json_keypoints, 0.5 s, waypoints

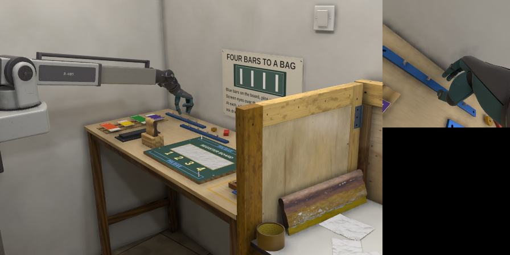R 910 196 54, -1 0 -100, 100 0 -1, 33, tips 15 23 122, 24 72 123, 6 72 123, -8 31 78, -18 32 70. Base. Camera -300 -1673 645, 53 79 -29, 82 -57 -4
{"arm": {"points": [911.8, 196.2, 173.7, 883.5, 196.4, 54.1, 936.9, 196.3, 53.4], "thumb": [15.2, 23.5, 122.0], "index": [23.7, 72.1, 122.9], "middle": [6.1, 71.8, 123.2], "ring": [-8.3, 31.4, 78.2], "little": [-18.0, 32.5, 69.9]}, "base": [0.0, 0.0, 0.000]}

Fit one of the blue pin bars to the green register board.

{"arm": {"points": [913.6, 196.0, 138.2, 884.9, 196.2, 18.5, 939.2, 196.1, 17.8], "thumb": [15.3, 22.9, 122.1], "index": [23.7, 72.5, 122.8], "middle": [6.1, 71.6, 123.1], "ring": [-8.3, 31.2, 77.7], "little": [-17.7, 32.7, 70.5]}, "base": [0.0, 0.1, 0.000]}
